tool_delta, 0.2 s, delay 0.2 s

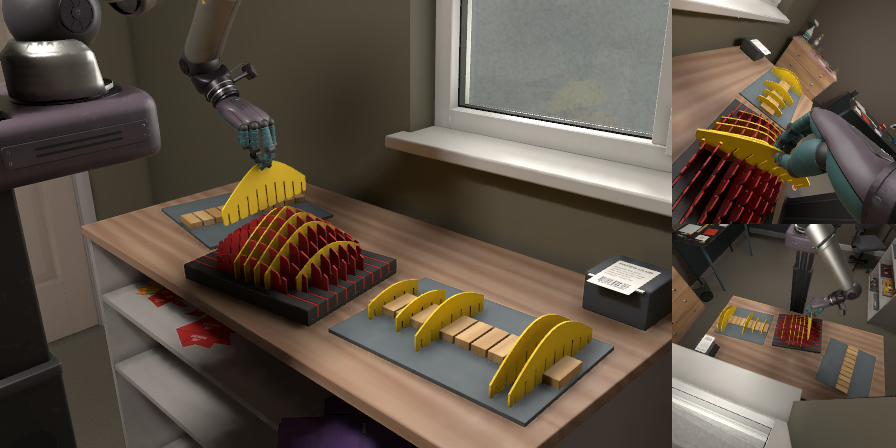R -161 397 1347, 10 99 -8, 76 -13 -64, 0, tips 14 40 124, 23 53 125, 6 54 125, -10 43 56, -22 42 51. Base. Camera 632, -1 37 93, 100 4 0

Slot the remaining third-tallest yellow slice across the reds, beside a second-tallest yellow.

R499494544501502501500t502512496i499494498m500494497r500500500l501499500 B500500500
